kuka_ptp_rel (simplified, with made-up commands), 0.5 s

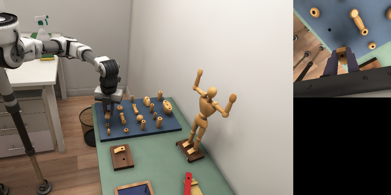R joints -73 73 95 133 105 98 43, 585 26 859, 0 0 -100, 97 -22 0, 20. Torso joints 666. Base. Camera 600 -674 1457, 17 80 -58, 99 -13 11

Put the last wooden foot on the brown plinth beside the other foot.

PTP_REL {A1 12.08, A2 1.70, A3 -0.93, A4 -3.92, A5 -1.75, A6 -1.37, A7 11.36}
GRIP(0.0)
